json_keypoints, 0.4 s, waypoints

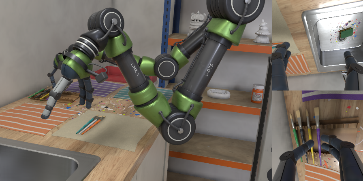R 788 -40 959, 30 -5 -95, -95 -12 -29, 16, tips 0 -17 145, 12 16 147, -12 16 146. L 458 460 1064, 25 0 -97, 22 97 6, 126, tips 0 75 145, 12 -74 147, -12 -74 147. Base. Camera 68 1146 1330, 28 -92 -27, -95 -30 5
{"right": {"points": [752.1, -33.9, 1073.1, 805.3, -38.1, 964.1, 771.4, -42.3, 953.6], "thumb": [0.0, -17.0, 145.3], "index": [11.5, 15.7, 146.8], "middle": [-11.5, 15.9, 146.3]}, "left": {"points": [427.9, 459.4, 1179.8, 473.9, 530.9, 1068.0, 442.0, 388.6, 1059.3], "thumb": [0.0, 75.2, 145.4], "index": [11.5, -74.1, 146.5], "middle": [-11.5, -74.1, 146.5]}, "base": [0.0, 0.0, 0.000]}

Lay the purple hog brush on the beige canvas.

{"right": {"points": [755.7, -35.7, 1051.7, 806.6, -39.6, 941.6, 772.3, -43.5, 931.8], "thumb": [0.0, -16.4, 145.2], "index": [11.5, 15.0, 146.9], "middle": [-11.5, 16.0, 146.2]}, "left": {"points": [427.8, 459.6, 1179.7, 473.9, 531.1, 1067.9, 442.0, 388.8, 1059.2]}, "base": [-0.2, 0.0, 0.000]}
